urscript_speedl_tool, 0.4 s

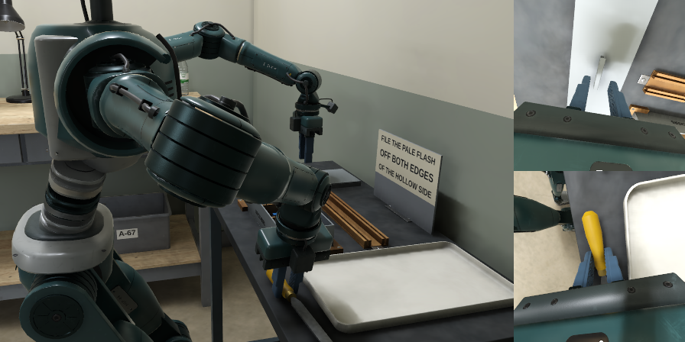R 52 435 729, -10 96 26, 94 0 34, 19. L 140 371 1320, 0 100 0, 28 0 -96, 30. Base. Camera 451, 0 30 95, 100 -1 0

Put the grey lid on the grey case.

speedl(in_tool([0.000, 0.000, 0.000, 0.00, 0.00, 0.00]), a=5) # right
rq_move(179) # right
speedl(in_tool([0.000, 0.000, 0.000, 0.00, 0.00, 0.00]), a=5) # left
rq_move(185) # left
set_base([0.000, 0.000, 0.000])
